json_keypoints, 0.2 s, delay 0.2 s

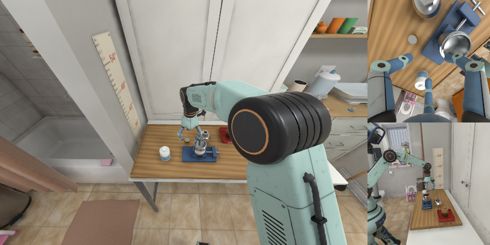R 500 266 1017, 1 -1 -100, -97 -23 -1, 73, tips 0 -44 146, 38 22 146, -39 22 146. Base. Camera 54 223 1533, 72 12 -69, 16 -99 0
{"arm": {"points": [497.9, 266.8, 1136.7, 544.7, 276.6, 1017.3, 454.4, 255.7, 1016.1], "thumb": [0.0, -44.4, 146.2], "index": [38.0, 22.4, 146.2], "middle": [-38.7, 21.9, 146.4]}, "base": [0.0, 0.0, 0.000]}

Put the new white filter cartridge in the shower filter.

{"arm": {"points": [449.6, 351.6, 1127.9, 493.2, 369.6, 1008.2, 407.4, 333.3, 1007.7], "thumb": [0.0, -44.6, 146.2], "index": [38.8, 22.4, 146.2], "middle": [-38.7, 22.7, 146.4]}, "base": [-0.1, 0.0, 0.000]}
